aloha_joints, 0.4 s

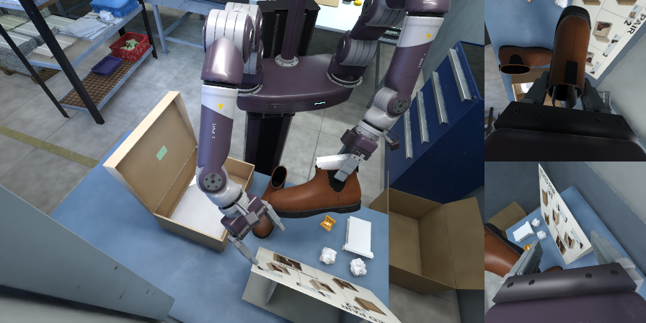R joints 19 37 25 81 -108 -42 -114, 589 -225 1145, 48 50 -72, 63 -77 -11, 94. L joints -11 21 10 127 -86 -22 -15, 426 30 1165, 29 -44 -85, 83 -33 45, 61. Torso joints 905. Base. Camera 760 -333 1727, -58 13 -80, 17 99 4
[-0.200, 0.374, 0.171, 2.212, -1.495, -0.380, -0.258, 0.64, 0.336, 0.645, 0.428, 1.412, -1.891, -0.727, -1.994, 1.00, 0.905, 0.000, 0.000, 0.000]

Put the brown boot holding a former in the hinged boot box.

[-0.178, 0.352, 0.186, 2.225, -1.474, -0.402, -0.296, 0.54, 0.328, 0.623, 0.438, 1.432, -1.876, -0.717, -2.007, 1.00, 0.906, -0.032, 0.050, 0.000]
